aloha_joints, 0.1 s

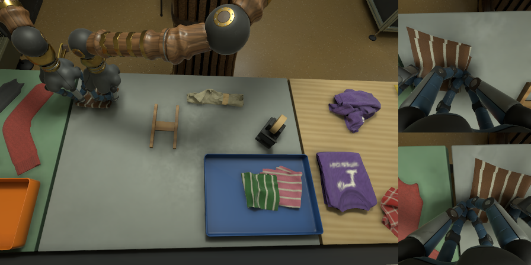R joints 96 89 -134 119 65 -53 -13, 353 -554 22, -1 1 -100, 72 70 0, 10, tips 0 -7 183, 19 0 179, 0 22 178, -8 4 183. L joints -32 68 -98 67 72 -73 59, 352 -416 21, 0 -2 -100, -70 71 -2, 0, tips 0 2 180, 15 -4 176, 3 -13 172, -9 -6 181. Torso joints 424. Base. Camera 824 -112 800, -37 7 -93, 1 100 7
[-0.563, 1.184, -1.715, 1.178, 1.250, -1.275, 1.022, 0.00, 0.000, 0.002, 0.180, 0.015, -0.004, 0.176, 0.003, -0.013, 0.172, -0.009, -0.006, 0.181, 1.681, 1.560, -2.332, 2.074, 1.142, -0.931, -0.234, 0.05, 0.000, -0.007, 0.183, 0.019, 0.000, 0.179, 0.000, 0.022, 0.178, -0.008, 0.004, 0.183, 0.424, 0.000, 0.000, 0.000]

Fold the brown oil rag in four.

[-0.556, 1.179, -1.714, 1.183, 1.241, -1.257, 1.022, 0.00, 0.000, -0.025, 0.162, -0.013, 0.000, 0.156, 0.000, 0.005, 0.160, 0.030, 0.000, 0.151, 1.689, 1.555, -2.331, 2.063, 1.176, -0.909, -0.272, 0.00, 0.000, -0.002, 0.179, 0.014, 0.000, 0.179, 0.000, 0.023, 0.179, -0.003, 0.000, 0.181, 0.423, 0.000, 0.000, 0.000]
